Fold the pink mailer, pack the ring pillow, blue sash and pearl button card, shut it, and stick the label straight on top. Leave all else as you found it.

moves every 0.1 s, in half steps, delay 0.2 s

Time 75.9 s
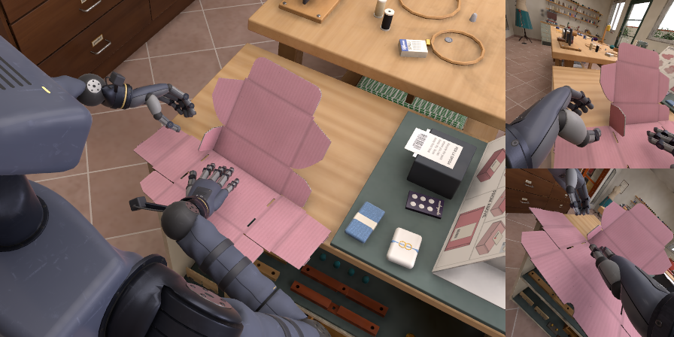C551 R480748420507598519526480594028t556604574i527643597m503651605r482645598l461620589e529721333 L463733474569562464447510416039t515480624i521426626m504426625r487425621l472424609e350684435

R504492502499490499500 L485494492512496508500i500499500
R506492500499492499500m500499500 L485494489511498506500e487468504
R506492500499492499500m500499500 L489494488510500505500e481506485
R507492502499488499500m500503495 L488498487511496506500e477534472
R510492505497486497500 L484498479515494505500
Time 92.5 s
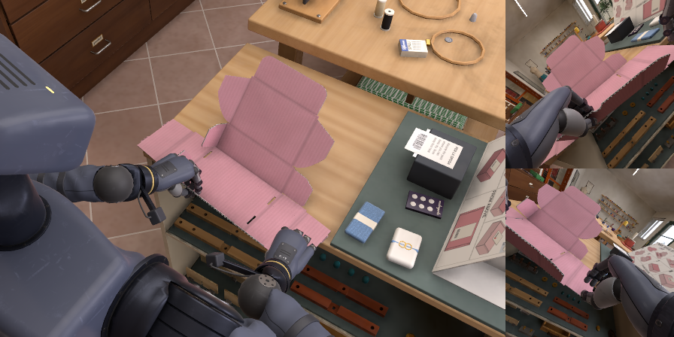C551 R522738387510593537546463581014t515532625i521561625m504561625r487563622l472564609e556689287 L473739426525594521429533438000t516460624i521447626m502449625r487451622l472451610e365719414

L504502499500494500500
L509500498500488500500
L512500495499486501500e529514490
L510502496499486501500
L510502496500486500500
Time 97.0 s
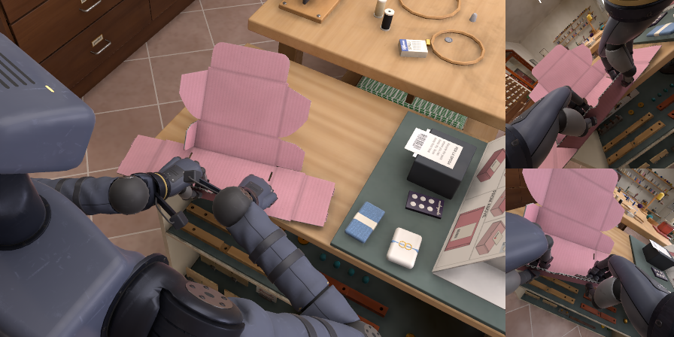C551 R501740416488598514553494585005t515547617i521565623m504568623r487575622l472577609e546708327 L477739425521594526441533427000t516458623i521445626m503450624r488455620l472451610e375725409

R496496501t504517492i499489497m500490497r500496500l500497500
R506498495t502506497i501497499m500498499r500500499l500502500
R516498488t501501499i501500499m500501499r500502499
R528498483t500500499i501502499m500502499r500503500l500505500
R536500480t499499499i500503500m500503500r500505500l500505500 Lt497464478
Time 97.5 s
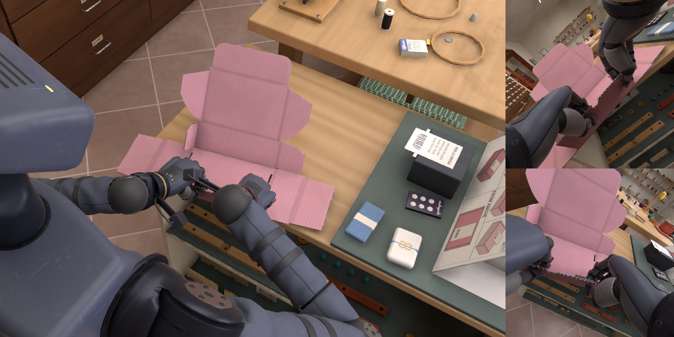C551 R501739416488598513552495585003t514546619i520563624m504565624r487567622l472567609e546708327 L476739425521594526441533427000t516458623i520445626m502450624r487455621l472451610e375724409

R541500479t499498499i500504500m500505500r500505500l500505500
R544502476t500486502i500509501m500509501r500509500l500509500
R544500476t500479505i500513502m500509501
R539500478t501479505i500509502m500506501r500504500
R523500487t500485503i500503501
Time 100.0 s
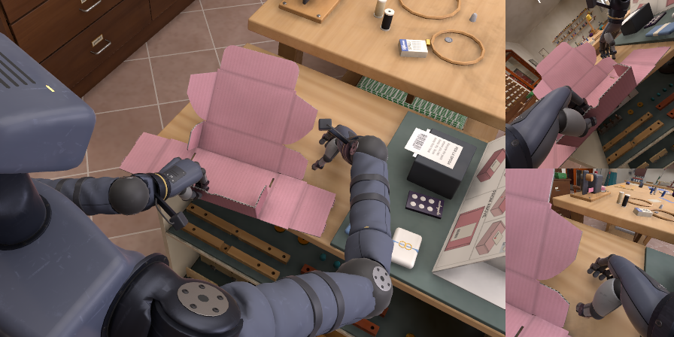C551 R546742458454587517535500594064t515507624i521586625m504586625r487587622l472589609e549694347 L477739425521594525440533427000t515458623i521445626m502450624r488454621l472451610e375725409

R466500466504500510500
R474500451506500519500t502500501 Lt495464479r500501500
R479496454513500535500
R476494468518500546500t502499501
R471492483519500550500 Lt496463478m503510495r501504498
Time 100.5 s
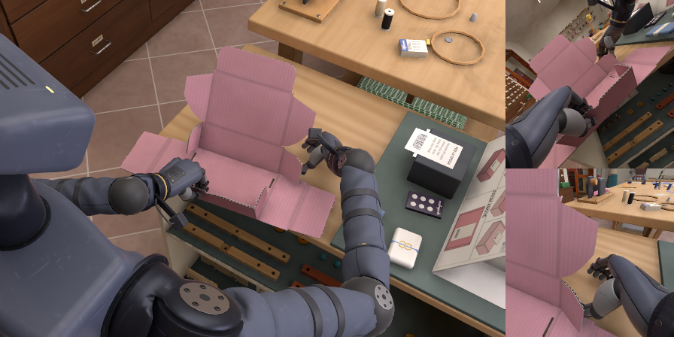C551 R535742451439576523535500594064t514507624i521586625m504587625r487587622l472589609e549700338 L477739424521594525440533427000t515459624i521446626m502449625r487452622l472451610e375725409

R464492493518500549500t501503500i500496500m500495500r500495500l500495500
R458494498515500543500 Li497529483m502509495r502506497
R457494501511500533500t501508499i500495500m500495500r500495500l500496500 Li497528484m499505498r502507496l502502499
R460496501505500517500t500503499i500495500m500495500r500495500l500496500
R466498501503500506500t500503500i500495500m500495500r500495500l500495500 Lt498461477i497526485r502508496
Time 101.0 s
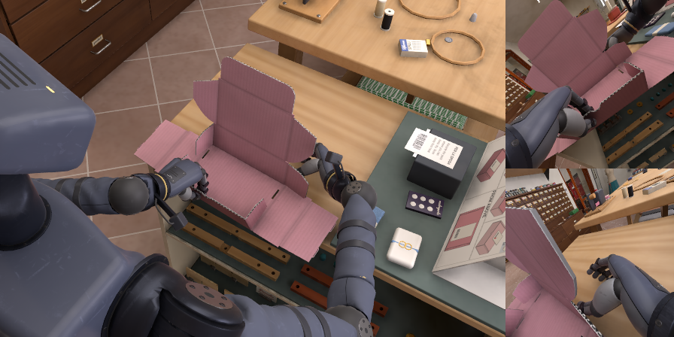C551 R526739449415543531535500594057t515511625i521583625m504583625r487583622l473584609e542710334 L477740424521594525440533427000t514460624i521449625m506449625r487450623l472450610e375725409

R470500503501502504500t500503500i500495500m500495500r500495500 Lm500507496
R477500502t501503500i500495500m500495500r500495500l500496500
R483502499500500500500t501503500i500498500m500499500l500497500
R489502499t502513498i499492499m500496500r500494500l500494500
R489500499t503528492i499484497m500492498r500495500l500494500
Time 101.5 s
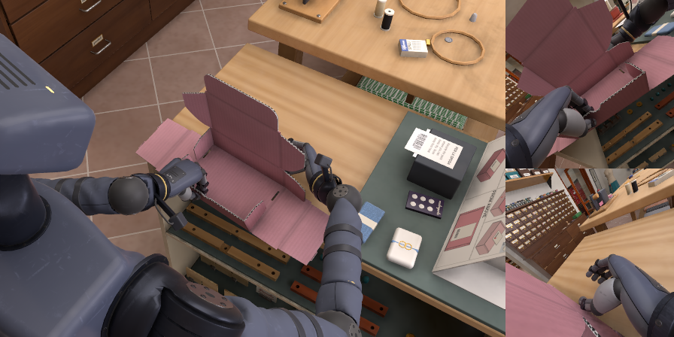C551 R518738449413537532535500594040t514521624i521575625m504575625r487575622l473578609e538714333 L477740424521595525440533427000t513460624i521449625m505449625r487450623l472450610e375725409

R489500499t505540483i499476493m500487496r500495500
R492500500t504532485i500480494m500487497
R493500501t501512495i500490497r500494500l500494500
R493500501t500499502i500494499m500497501 Lt499461477m500507497r501508496l501503499
R490500501t499493505i500496500m500500502
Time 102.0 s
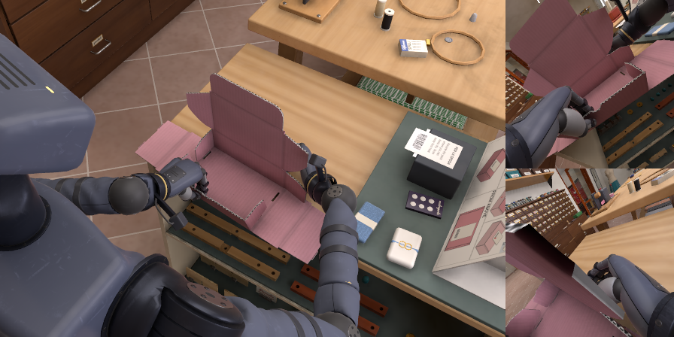C551 R515738449413537532535500594000t517553614i521559622m504562622r487569622l472572609e538714332 L477740425521594525440533427000t513460624i521449625m505449625r487450623l472450610e375725409

R489500499t498475509i500506503m500504503
R490500501t498483508i500503503m500500503r500495500l500495500
R490500501t499488505i500501502m500498502
R492500500t500501500i500499500m500499500
R493502498t501514495i500492497m500497498
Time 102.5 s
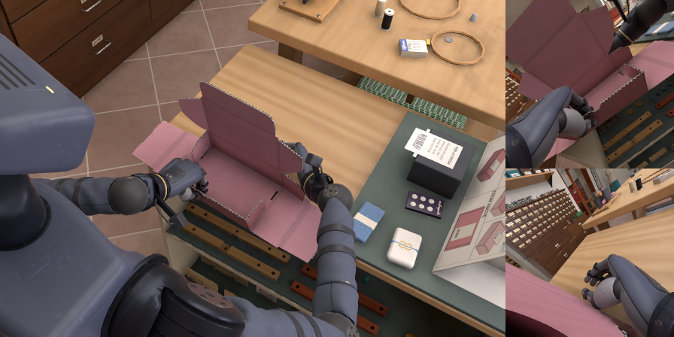C551 R513738450413538532535500594013t515534624i521562626m504561626r487561622l472563609e538714333 L476740425521595525440532427000t513461624i521449625m504449625r486451622l472451609e375725409

R504502499t501511497i500495498m500499499r500501500l500501500e504496499 Lt500461478
R526502498t500498500i500502500m500503500r500505500l500505500e506492500
R541502498t499483503i500511501m500508501r500508500l500508500e506492503
R545500496t499472503i500520502m500516501r500517500l499516500
R544500495t500469502i500519501m500517501r501513500l500513500
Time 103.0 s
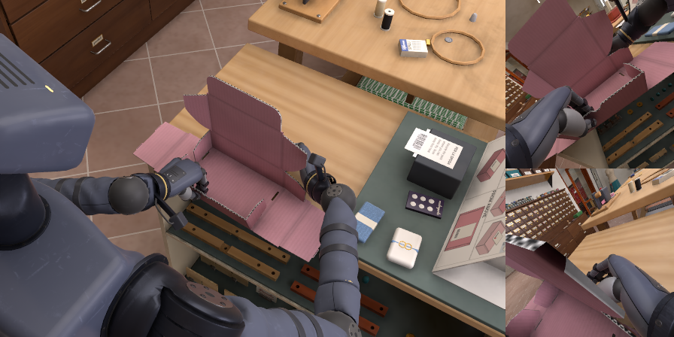C551 R518738449413538532535500594008t515539622i521561625m504563625r487564622l472566609e539713333 L477739425521594525440533427000t514461624i521449625m504449625r486451622l472451609e375724409

R543500491t500474499m500513500r500512500l501511500 Lr503508496l500501499
R539500486t500489500i500500499m500501500r500501500l501501500
R539500483t500488499i500505500m500505500r500506500l500507500
R532500487t500489499i500507500m500507500r500507500l500506500
hold
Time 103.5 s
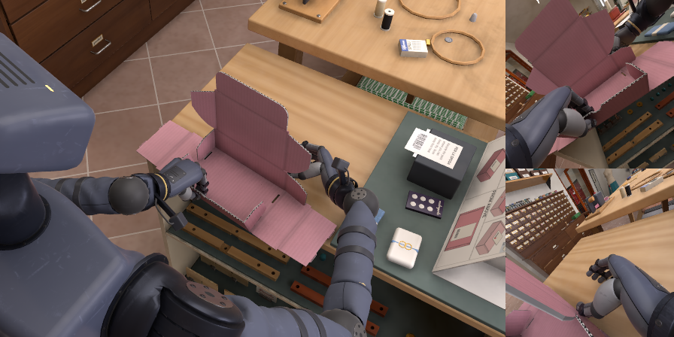C551 R529738446413538532535500594054t515508624i521577625m504578626r487578622l472580610e541712332 L477740424521594525440533427000t513461624i521449625m504449625r487450623l471451609e375724409

Rl500503500
Rt500497500 Lt501461477i497525486r502509495l501503499
Rt500499500 L500500500500498500500
Rt500501500
Rt500501500
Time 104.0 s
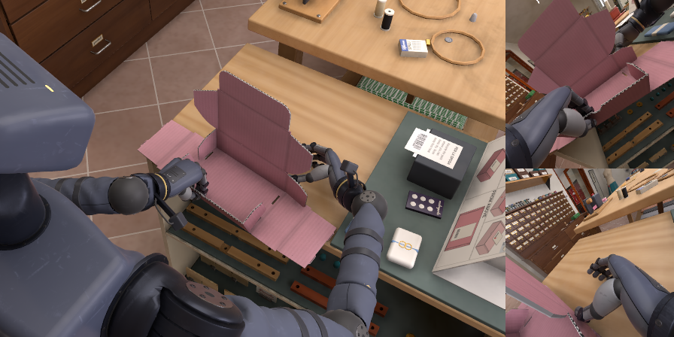C551 R531738446413538532535500594069t515502624i521585625m504586625r487585622l472588610e541711332 L477740424521595525440533427000t513461624i521450625m504449625r488450622l471451609e375724409

R508500490499506496500t500502500
R525500474494514487500t500502500
R536502462490520480500
R536504459488520475500t500501500
R526504460487514474500e545458445
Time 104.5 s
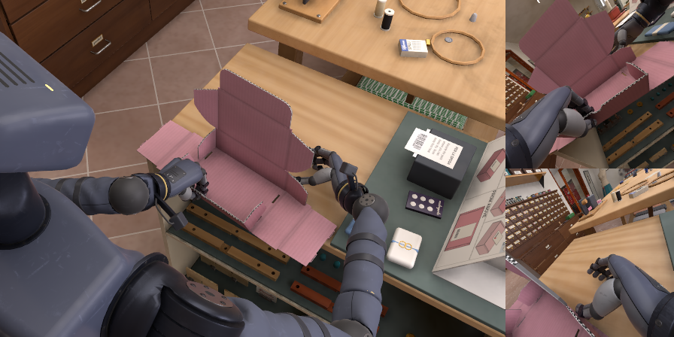C551 R536739442420547538543501590064t515507624i521585625m504586625r487585622l472588610e545709324 L477740424521594525440533427000t514461624i521449625m504449625r488450622l472451609e375724409

R513506461487510474500e543454455 Lt502461478i497524487r501509495l502502499
R495506462491506481500t499500501
R472502466497502494500
R458498478505500512500
R452494495516500526500
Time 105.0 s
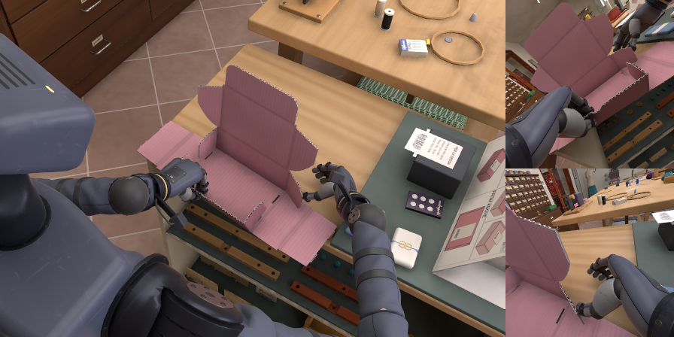C551 R537740431434563540551500586061t514509624i521585625m504586625r487585622l472588610e554701312 L477739424521594525440533427000t514461624i521449625m504449625r487450622l472451609e375725409

R453494508518502532500t501503500i500495500m500495500r500495500l500497499
R460494515516506529500
R470496517513508520500t501509500i500495500m500495500r500495500l500491499
R475498514507508510500t501504500i500495500m500495500r500495500l500495500
R481500512503506503500t501504500i500499500m500495500r500495500l500494500 Lt502461477i497525486r502508496l500501500
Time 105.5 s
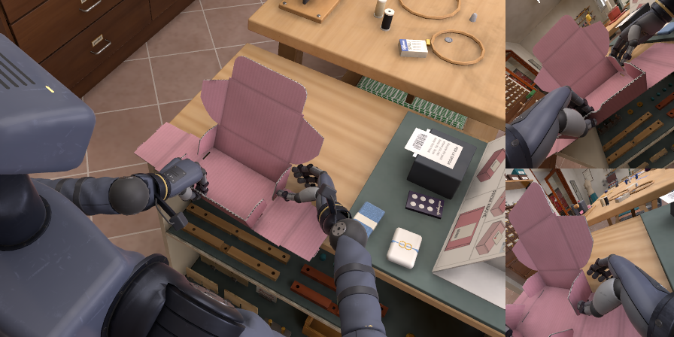C551 R526738433423542549554500584054t514512625i521581625m504581625r487581622l472584609e548708309 L477739425521594525440533427000t514461624i521449626m504449625r487451622l473452609e375725409

R484500509501506501500t501504500m500495500r500495500l500495500
R484500506501506501500m500495500r500495500
R488498505501504501500t500504500m500496500e510490505
R490498504t500504500m500500499r500494500l500494500e510490505
R491500502500502500500t500505500r500494500e506492503
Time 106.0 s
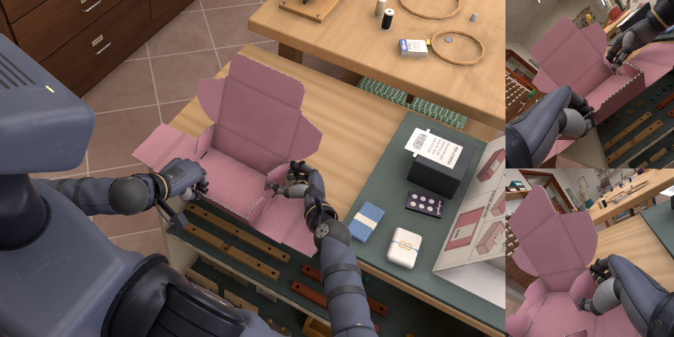C551 R522738436425538554559500581045t515518625i521581625m504576626r487574622l472575609e546710311 L477740425521594525440533427000t514461624i521449626m504449625r488451621l472452609e375725409

R491500502500504500500t501505500e503496503
R491500502t501505500r500499499e500500503
R489500502500502500500t501513500m500500501l500495500e496506501
R489500502500502500500t501509498i500495500m500498500r500503499l500506500e490510501
R489502502499502501500t502523492i500486498m500493499e486516499 Lt503461478i497526485l499500500
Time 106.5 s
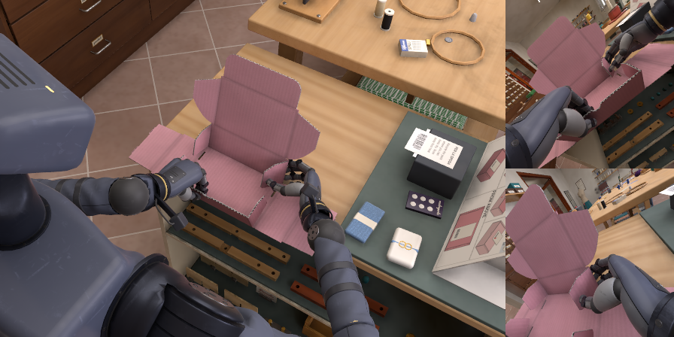C551 R520738437426537556560500580041t515523625i521581625m504577625r487571622l472570609e548708312 L476740424521595525440533427000t514460624i521448626m504449625r488452621l472453609e375725409

R489502502499502501500t504533484i499478496m500489497r501499500e483518499
R491502502500502500500t504532483i499478495m500489497r501494499e485516498
R496502501t503522488i499480494m501486496l500497500e492508500 Ll501500500
R507500496t501503499i500493498m500495499r500499500l500498500e509492498
R523502490t499491504i501504501m500503501r499503500l500501500e530468497
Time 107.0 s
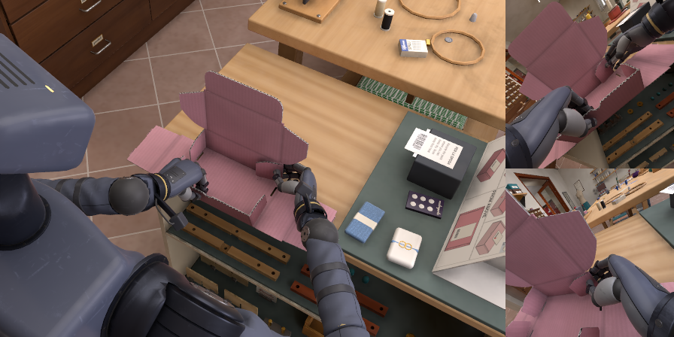C551 R518738437427537558562500578000t517554614i520567623m504568623r488570621l472575609e545712311 L476740424520595525440533427000t515460624i521448626m504449625r488452621l472452609e375725409

R539502486l500501500e536460495
R546500482499502499500t499492503i500505501m500505501r500504500l500503500e520474487
R542496481496500496500t500495501i500504500m500505500r500504500l500503500
R536494478493500493500t500493502i500505500m500505500r500505500l500505500
R535494476492500491500t499481505i500508501m500507501r500506500l500506500
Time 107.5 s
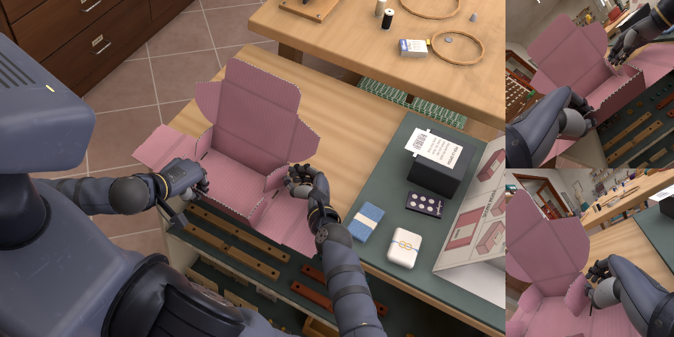C551 R527738434428538558563500578011t516545618i521571625m504572624r487574621l472576609e550706310 L477739424521594525440533427000t515460624i521448626m504449625r488451622l472452609e375725409

R532494476493500490500t499471506i500515501m500514501r500513501l501509500
R525494483495500491500t499473504i500511501m500510501r500509501l501506500
R512498492t499481502i500505500m500505500r500505500
Rl500502500
Rt500495500l499502500
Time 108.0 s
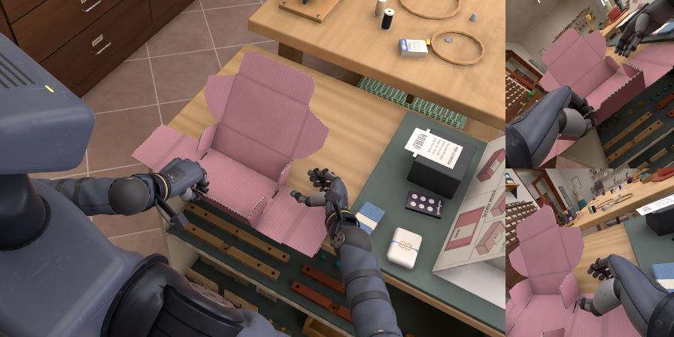C551 R535737428431547555563499578055t515516624i521586626m504586625r487586622l473586609e554699305 L477739424521594526440533427000t515460624i521448626m504449625r488451622l472452609e375724409

hold
R510496496494496487500t500504500i500495500m500496500r500495500l500495500
R532486487483492464500t500504500l500495500
R534484475480492451500i500499500m500499500e515474484
R515492460485500451500t501517498i500493499m500496499e495504464
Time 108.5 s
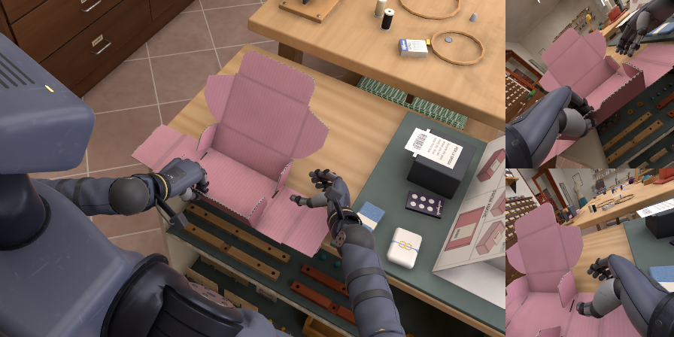C551 R537737427434554552561498579058t515511625i521583625m504583625r487584621l473585609e555698304 L477739424521594526440533427000t515460624i521448626m504449625r488451622l472452609e375724409

R495500450492506453500t500504500i500497500m500498500r500495500l500496500e480522451 L500500503497500503500
R477504440496508452500t499500500i500498500r500498500l500497500e459544440 L507496510479498516500
R464508428498510448500t500498501i500497501m500496501r500495500l500495500e442554431 L515492519460496531500
R460512420500514443500i500496500e434550428 L519492521455496536500
R460512420500514443500m500495500e431544430 L516494518457498533500
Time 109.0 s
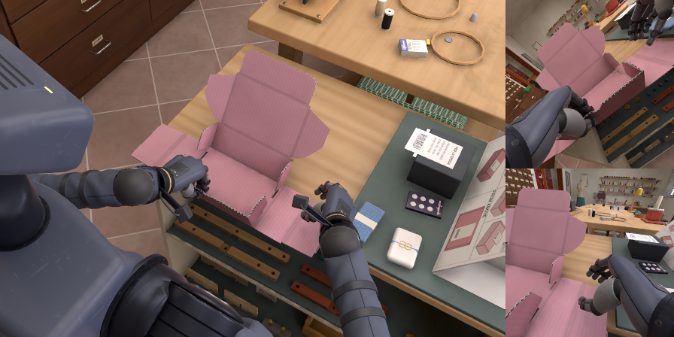C551 R538737414468583546558479579047t515518624i521578625m504580625r487578621l473580609e552700294 L477739425513598516439520424000t515460624i521448625m504449625r488451622l473452609e378724411

R457512420500512443500t501515497i500492499m500496499e424542434 L512496516463498528500
R458512425500512446500t500500499i500499500m500499500e421536437 L509496513469500523500
R471508451500508465500t500498500i500501500 L505498509482500513500
L501500504494500505500
Li497525487r501506496
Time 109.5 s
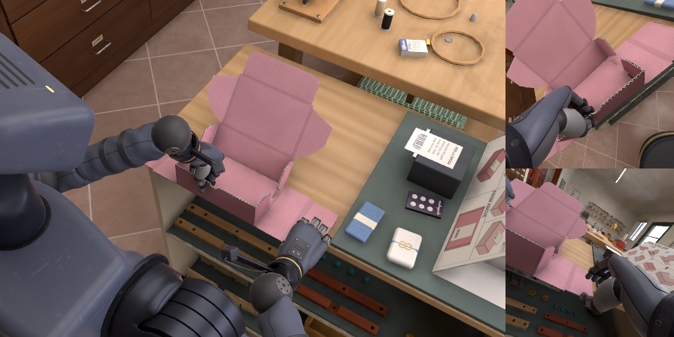C551 R529739392519586547549450571036t515523624i521572625m504574625r487575621l473577609e531712274 L480738429486597481440477423000t515461624i521449625m504449625r488452621l473452609e399719418

R499502501
R496502498500500500500 L500500500
R488514487510504493500e447520475
R481530474522510485500
R476538465526514481500 Li497525486r501505497
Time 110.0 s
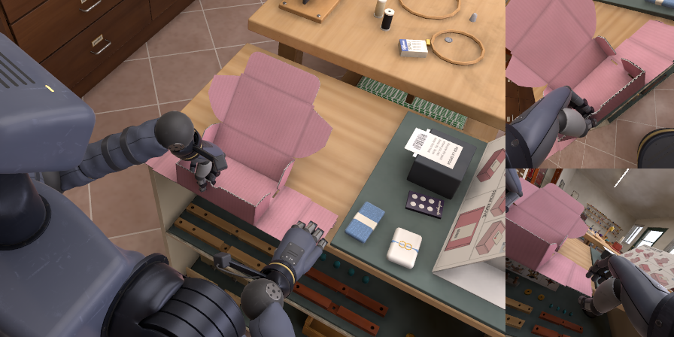C551 R528740391522584549549447569040t515520624i521574625m504575625r487575621l473577609e526714272 L480738429486597481440476423000t515461624i521449626m504449625r487452621l473452609e399719418

R473542465526514481500e376520459
R477550472525512483500e415512481
R482558481525510483500e460512501
R489562494525506483500
R502566511523504484500
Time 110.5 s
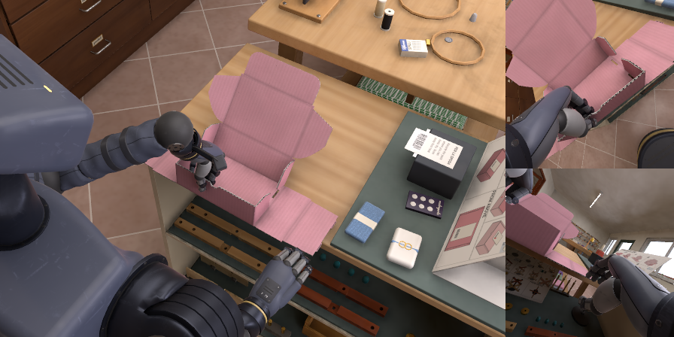C551 R523750384539568562546427551040t515520624i521574625m504575625r487575621l473577609e502719263 L480738429486597481440476423000t515461624i521449626m504449625r487452621l473452609e399719418

R514556528518502487500
R525532542
R530512551 Lt504460477r501504498
R533500551
R531490540
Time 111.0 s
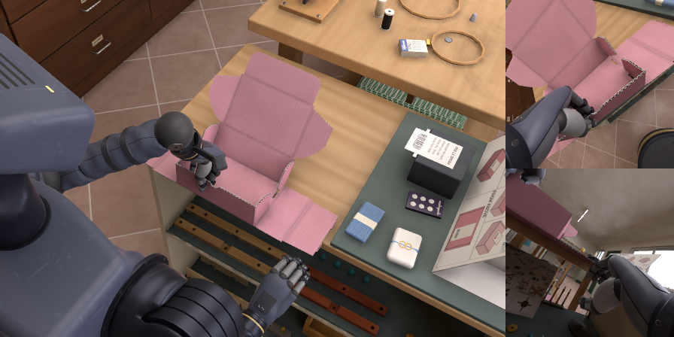C551 R527763391548553570538415537040t515520624i521574625m504575625r487575621l473577609e502725274 L480738429486597481440476423000t515461624i521449626m504449625r487452621l473452609e399720418

R525470518
R514452501498498504500
R500436492498498515500
R490426492496496525500
R483422496494494532500
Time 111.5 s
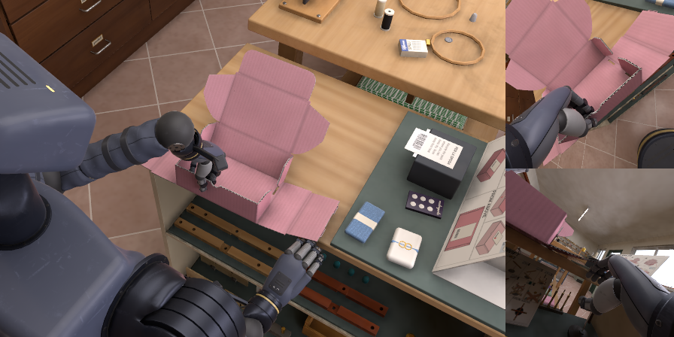C551 R533756397546555570540417539039t515520624i521574625m504574625r487575621l473577609e505727278 L480738429486597481441476423000t515461624i521448626m504449625r488452620l473452609e399719418

R477422502493488536500
R474428510494482541500
R475438517494476541500i500502500e603466506
R482450522486468538500e645446522 Lr500502499
R489460524476462530500e664422537
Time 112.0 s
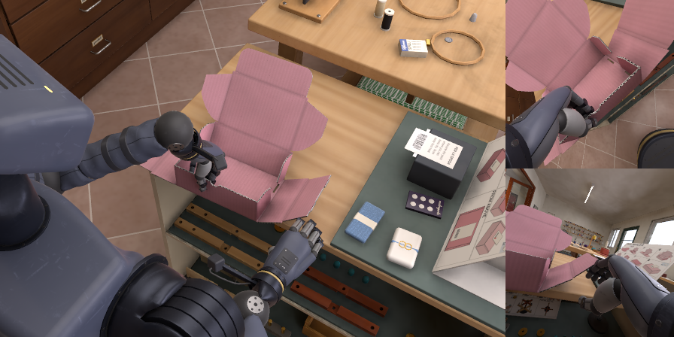C551 R526736398517569570560436548039t515520624i521573625m504575625r487575621l473577609e507723271 L480737429486597481441477423000t515461624i521448626m504449625r488452620l473452609e399719418

R492468524471460524500i501502501e659402550
R496474522469458523500e638390556
R500478524471456516500i501501500
R500478527474454507500
R500480530482450498500
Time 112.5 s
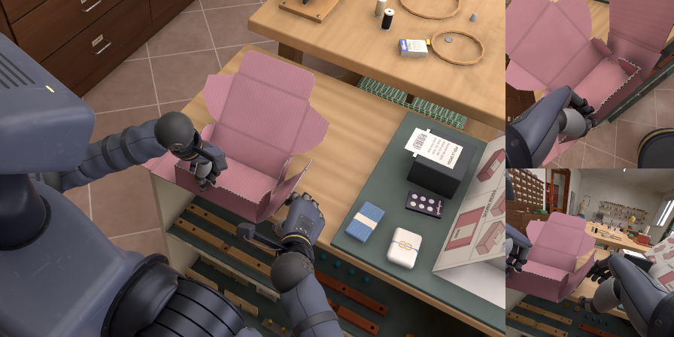C551 R522727403476583550549466580040t515520624i521575626m504575625r487575621l473577609e546701282 L480738429486597481441476423000t515461624i521448626m504449625r487453620l473452609e399719418

R498484534489444485500i500501500
R496486537497440479500 Lt503460477m501507496r501501500
R494488538500440476500
R495494539504440475500
R497500541508438479500e500514568 Lm500506497
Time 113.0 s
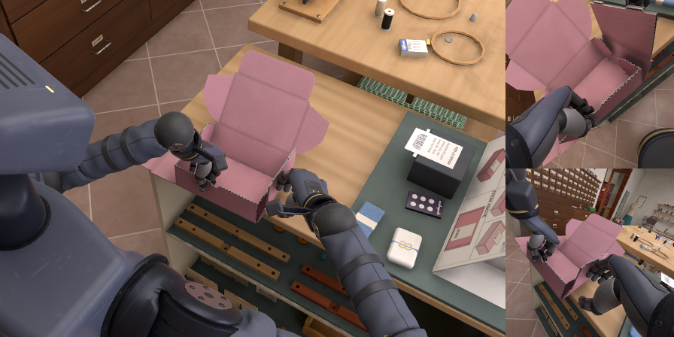C551 R521723412468592522494475597040t515520624i521574625m504575625r487575621l473577609e563682302 L480738429485597481441476423000t515461624i521448626m505449625r488452621l473452609e399719418

R497504538509436481500
R497504532509438478500
R495504527507440475500
R492506524504442472500
R486510521498450472500t500497500i499506501m500503500r500502500l500502500
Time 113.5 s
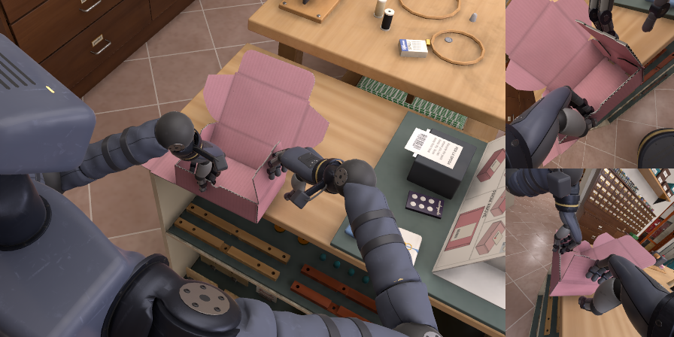C551 R521724421479597513438476575039t515520624i521573625m504575625r487575621l473577609e561686321 L480738429485597481441476423000t515461624i521448626m505449625r488452621l473452609e399720418

R478510523491464476500
R471514524487478477500i499507501m500505500l500502500
R469518523488490481500i500508500m500502500
R474518516491498487500t500499500i500509500m500502500
R484514506i501510500
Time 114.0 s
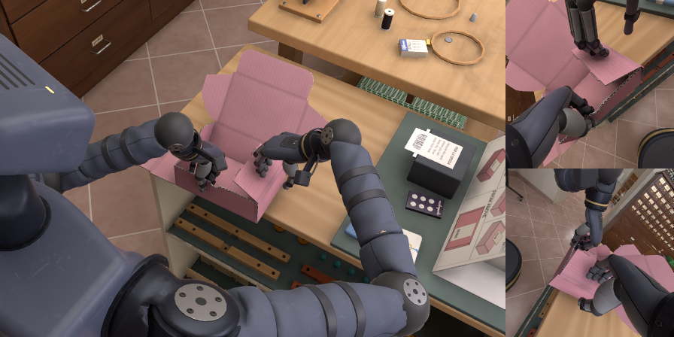C551 R516726426497600502415496553043t515517624i520573625m504577625r487577621l473579609e558684339 L479738429485597481441476423000t515461624i521448626m505449625r488452621l473452609e399720418

R493510501499502496500i501511501
Ri501512501
Ri501513501m500503501
Lt501474489i498517493m500504498r500501500
Ri501514501 L500496497501500499500t500495499i500503499m500501500r500501500
Rm500503501 L500496494504498496500t500501500i499499500m500499500r500499500l500499500
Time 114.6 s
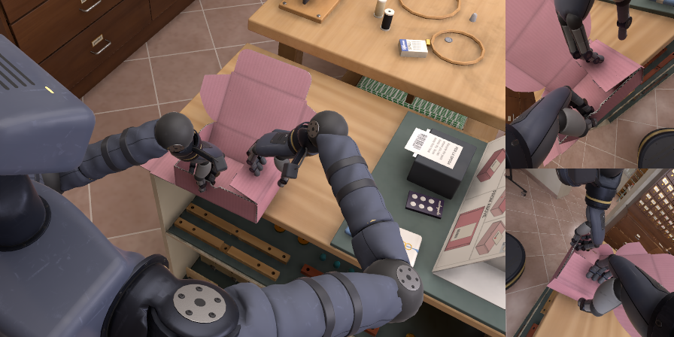C551 R515726427500600500415499553043t515517624i521573624m504576625r487577621l473579609e557684341 L479738429485597481441476423000t515461624i521448626m505449625r488452621l473452609e399720418

Ri500513501 L500496494504498496500t499502499i497497499m500497500r500497500l500497500
L499496496504498496500t499503499i499496500m500496500r500495500l499496500
Ri500508501m500499500 L499498499504498496500t500505500i500492500m500492500r500492500l499492500
Ri500505501 L496498498504498496500t499513500i500485499m500486499r500481501l499480501
Ri500503501m500498500 L496498498504498496500t500513500i500485499m500486499r500484501l499481501
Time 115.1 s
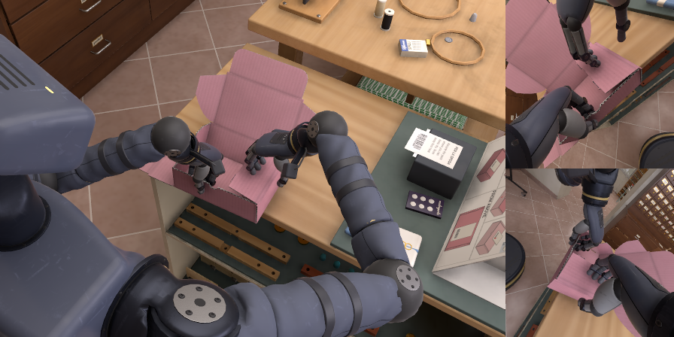C551 R514726427499600501415499553049t515516624i521582625m504579626r487577621l473579609e557684341 L479738428488598485442481421003t516464624i521444626m505447626r488450621l473450609e397720417

Ri500501501 L496500498504498496500t500509500i500490500m499488500
Ri500501500 L494500497504498496500t500504500i500496500r500493500l501492499
Ri500499500 L496490496507498496500t500503500i500498500m499495500r500494500l501494499
L495470491510498493500t500507500i500494500m500493500r500490500l501491500
Ri500498500 L495450488512500492500l500493500
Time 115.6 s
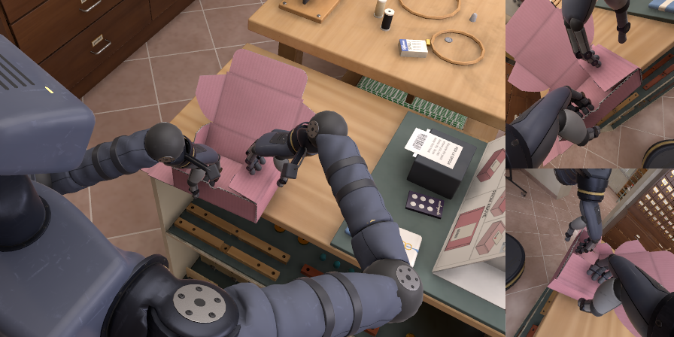C551 R514726428499600501415499553049t515516624i521583626m504577626r487577621l473579609e557684341 L478737427493599490443487419033t515477624i521428625m504429625r488430622l472428609e395722416

Ri499497499 L494444487512500492500
Ri500496499 L493452490512500492500
Ri500495499 L497476494
hold
Ri500495500
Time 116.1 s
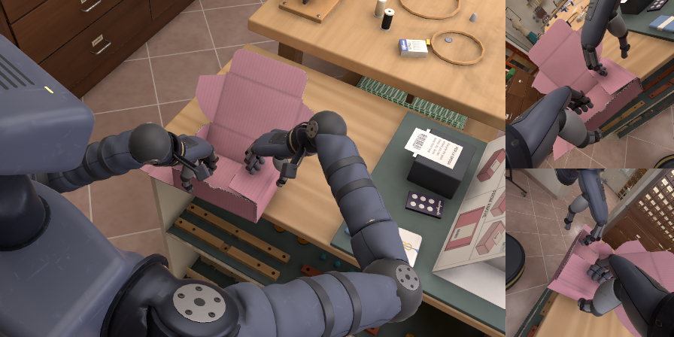C551 R514726428499600501415499553048t515516624i521581625m504577626r487577621l473579609e557684341 L477725425500600500442501418046t515484624i521423626m504423625r488422622l472420609e396720417

Ri500495500 L500500500
hold
Ri500496500 L506498497509496492500
Ri500496500 L520496490530484473500e487510485
L535494482547476457500
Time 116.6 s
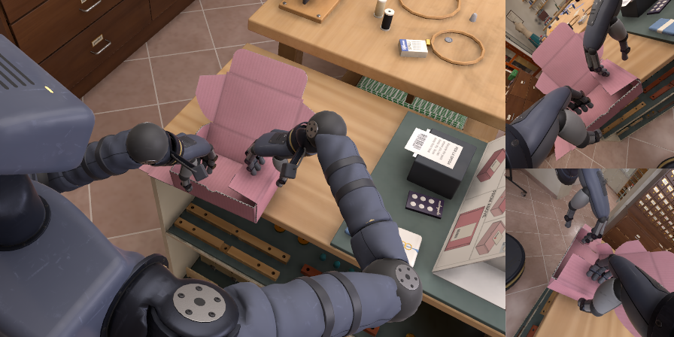C551 R514727428499600501415499553046t515516624i521578625m504577626r487577621l473579609e557684342 L477725424500600500442500418046t515484624i521423626m504422625r488421622l472420609e396720417

L539494478553474449500
L544498474547476454500
Ri499500500 L554510470531478472500e542520457
Ri500501500 L561520469516482485500e564512460
L556524476506486495500
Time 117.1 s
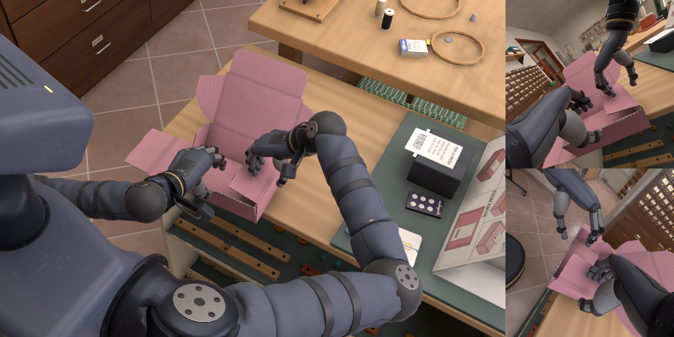C551 R514727428500600501415499553045t515516624i521574625m504577625r487577621l473579609e557684341 L486723421531587539468548419046t515484624i521422626m504422625r488421622l472420609e394726409

Ri500502500m500500499 L543528485501490499500
Ri500502500 L529530496
Ri500502500 L515526502
Ri500502501m500500501 L507514505
Ri500502501m500500501
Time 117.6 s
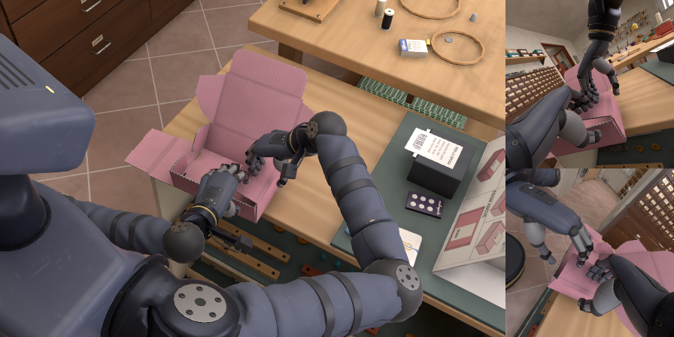C551 R514727427500600500415499553045t515516624i521576625m504577625r487577621l473579609e557684341 L500730416531581550481556420046t515484624i521422626m504422625r488421622l472420609e407728400

L500506503r500502500
Ri501503500
R504496499 Lm499501500r500503500
R510470496i501503500
R522452491498506507500i500501500 Lr499503500
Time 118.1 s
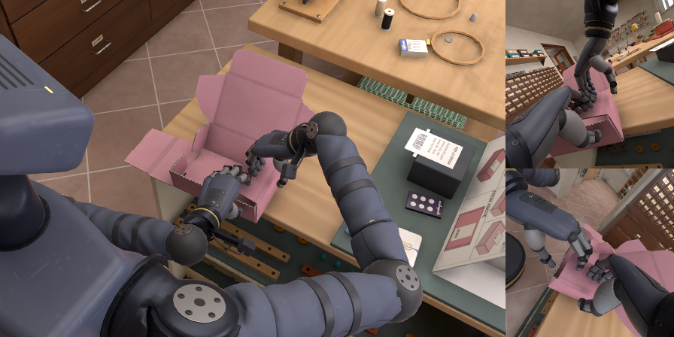C551 R514726427500600500415500553046t515516624i521578626m504577625r487577621l473579609e557684341 L500731417531581550481557420047t515484624i521422626m504422625r488420622l472420609e407728400

R540466485492524527500i500499500e517492465 Lm500501501
R556492481485538546500t500493500i500505500m500507500r500507500l500507500e515508448 Lr500504500
R566508480483546556500i500506500r500508500l500506500 Lr500504500
R567518482483550559500t500493500
R564524493482550560500t500497500l500503500
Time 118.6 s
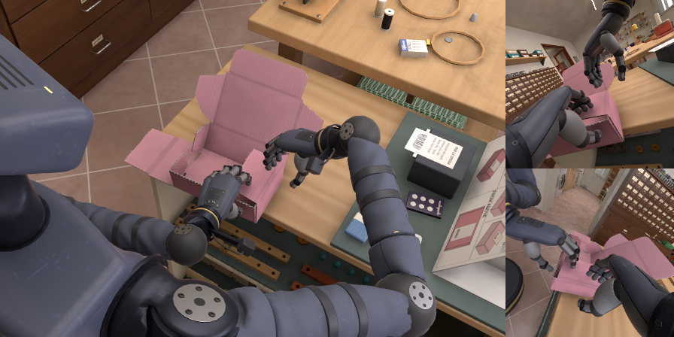C551 R525720423470595495434483573055t515512624i521582626m504582626r487582622l473585609e560684331 L500730417531581550481557420047t515484624i521422626m504422625r487421622l472420609e407728400

R559530508480550559500m500501500l500502500
R551536526482550557500 Lr500504499
R545542540482550557500
R539546548483550559500
R526546549485544552500 Lm500501500r500504500
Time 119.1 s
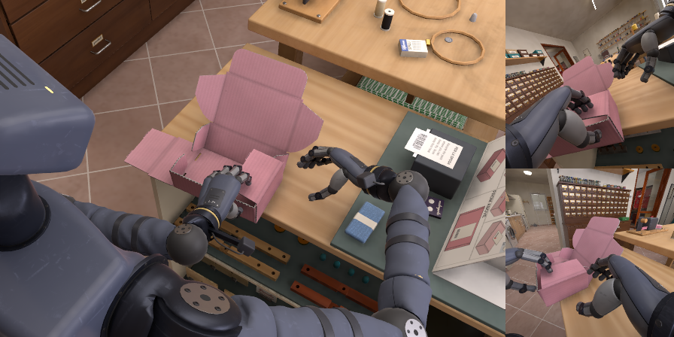C551 R537726425427569505482474595061t515509624i521584626m504585625r487585621l473587609e558692325 L500730417531581550481557420047t515484624i521422626m504422626r487421622l472420609e407728400

R504544545489530535500
R483540543495516518500
R466534540e477514532
R459524532
R462512524499500499500
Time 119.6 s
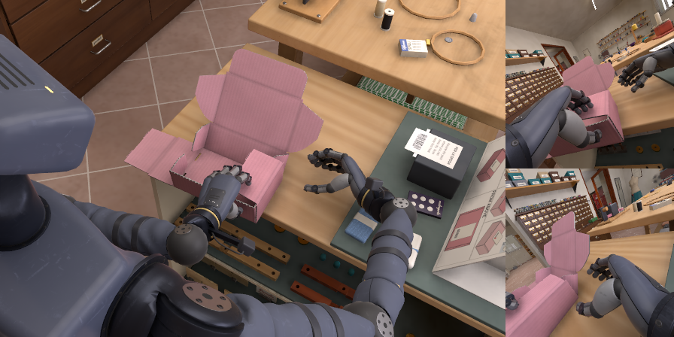C551 R539737438412541524518484597061t515509624i521584626m504585625r487585621l473587609e549703332 L500731417531581550481557420047t515484624i521422626m504422626r487421622l472420609e407728400

R463506515 Lm500500499
R464500514
R468500510
R483500505
Lm500500501
